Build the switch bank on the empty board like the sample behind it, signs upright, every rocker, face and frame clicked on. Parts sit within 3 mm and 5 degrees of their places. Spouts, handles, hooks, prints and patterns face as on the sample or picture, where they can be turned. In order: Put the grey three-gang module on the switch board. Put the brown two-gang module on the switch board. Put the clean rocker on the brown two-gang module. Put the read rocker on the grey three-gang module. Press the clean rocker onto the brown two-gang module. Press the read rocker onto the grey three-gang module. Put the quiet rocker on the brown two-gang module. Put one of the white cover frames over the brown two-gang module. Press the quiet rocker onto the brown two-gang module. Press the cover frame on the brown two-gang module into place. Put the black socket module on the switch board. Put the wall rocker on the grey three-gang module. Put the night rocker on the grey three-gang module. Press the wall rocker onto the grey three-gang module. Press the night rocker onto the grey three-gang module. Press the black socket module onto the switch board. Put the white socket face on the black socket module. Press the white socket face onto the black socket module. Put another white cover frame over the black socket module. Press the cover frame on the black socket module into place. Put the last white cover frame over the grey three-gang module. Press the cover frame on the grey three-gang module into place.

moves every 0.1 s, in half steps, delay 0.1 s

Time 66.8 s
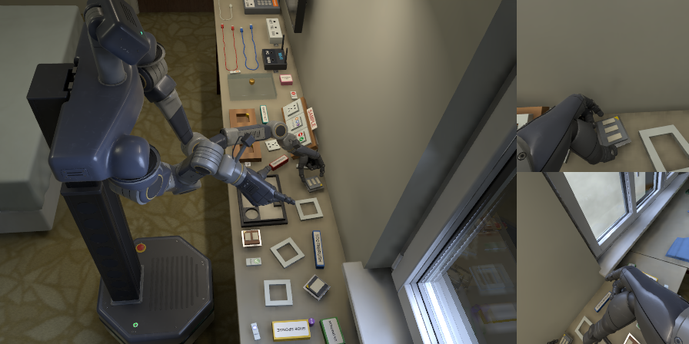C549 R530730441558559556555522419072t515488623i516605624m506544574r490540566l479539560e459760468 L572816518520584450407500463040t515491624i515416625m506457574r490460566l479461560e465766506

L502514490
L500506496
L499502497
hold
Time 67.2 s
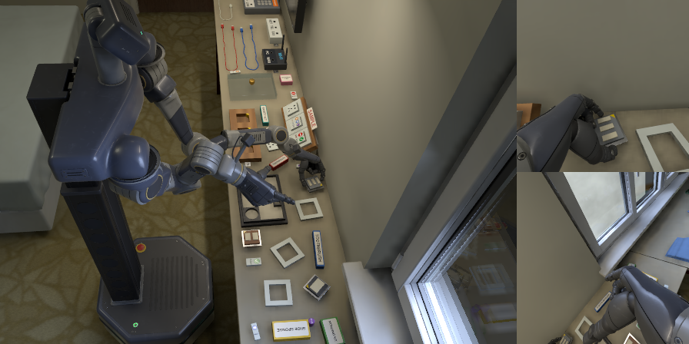C549 R530730441558559556555522419072t515488623i516605624m506544574r490540566l479539560e459760468 L572818516520584450407500463040t515491624i515416625m506457574r490460566l479461560e465766506

hold
Lt500495500i501504500
Lt500494500i501505500
Li500505500
Lt500498500
Lt500492499i500509499m500500498r500500498l500500498
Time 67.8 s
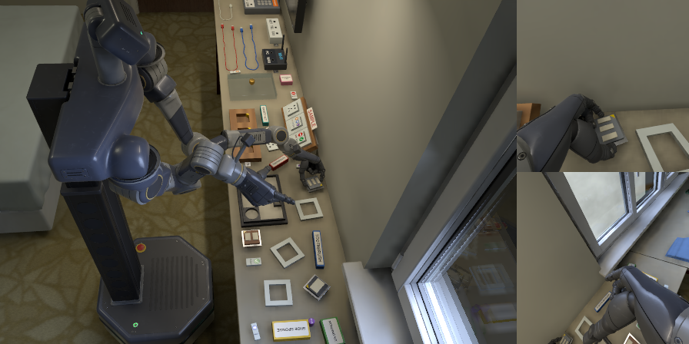C549 R530730441558559556555522419072t515488623i516605624m506544574r490540566l479539560e459760468 L573818516520584450407500463033t515487624i515420625m506456574r490460566l479461560e465766506

Lt500490499i501510499m500500497r500500497
Lt500489499i501511499m500500497l501500497
Lt500488499i501512499m500500497r500500497
Lt500486498i501513498m500500497r500500497l501499497
Lt500484498i501515498m500500497r500500497
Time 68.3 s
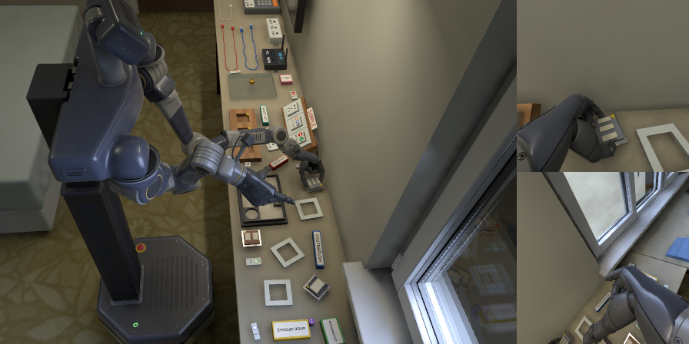C549 R530730441558559556555522419072t515488623i516605624m506544574r490540566l479539560e459760468 L573818516520584450407500463030t515485624i515422625m506456570r490460562l479461556e466766506

Lt500483498i501516498m500500497r500500497l500500498
R498500499t500504501i500496501 Lt501482497i502517497m500500497r500500497l500500498
R498502499500496500500t500512501i500489501 L498492499
R497508501498490499500i500489501 L496482500i502518497m500500497r500499498l500499498
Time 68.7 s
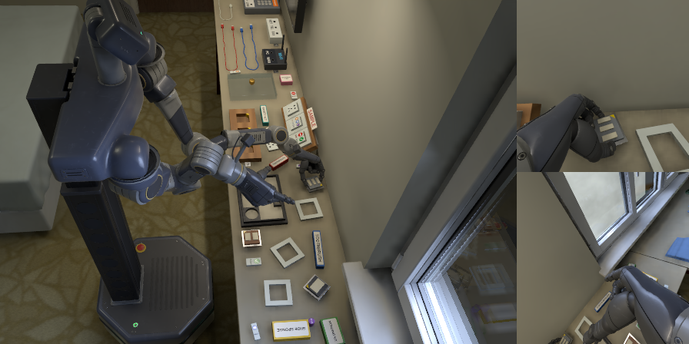C549 R530731441557559557556522420064t515493624i516600625m506544574r490540566l479539560e459760468 L572818517520584450407500463030t515484624i516422625m506456566r491460559l479460553e465766506

R497514501497484501500t500513500i500487500 L488466508500494500500
R498520499497476501500t500511500i500494500 L476452519502488501500
R497528501495470502500t500507500i500494500 L458446533502480501500i501518497m500499498r499499499l500499499
R496532500493466502500t500504500i500496500 L444448547502470501500
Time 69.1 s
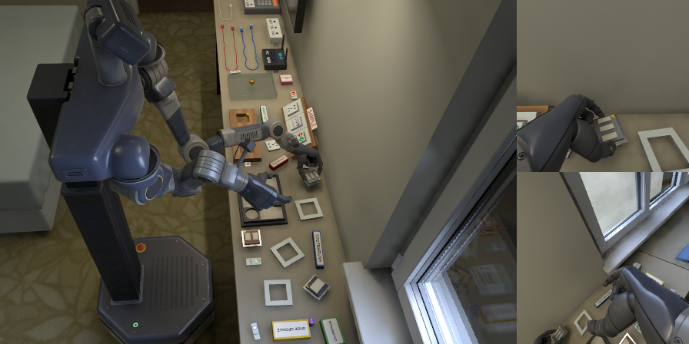C549 R529736442546561564568521430044t515507624i516589625m506544574r490540566l479539560e460762465 L568809521524585453411500455030t515484624i516422625m506456564r490459557l479459552e460768504

R497534503494462500500t500508500i500490500m500500498r500500498l500501498 L434458556504466501500
R499534504496462500500t500503500i500496500m501500500r500500499l500500499 L431468559503464503500r500499499e445518494
R499534504494464500500t500499500i500501500m500500501r500500501 L430478561501462503500e445516498
R498534506494464500500t500497500m500500501r500500501l500500501 L430488561503462503500
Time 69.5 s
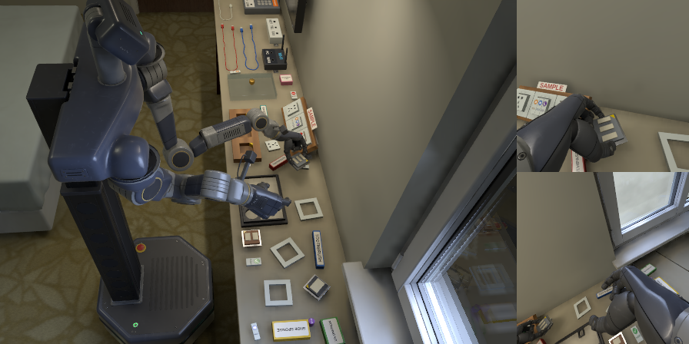C549 R529743443527565571585518451037t515511624i516583625m506544574r490540565l479539559e462765459 L553801534535586463427500432030t515484624i515422625m506455563r490458556l478458551e446773503

R498534506494462500500 L428496560503462503500
R498534506494462500500 L429500559501462503500
R498534506494464498500 L431502559501462503500
R498534506494464498500 L430502561502464505500e449510532
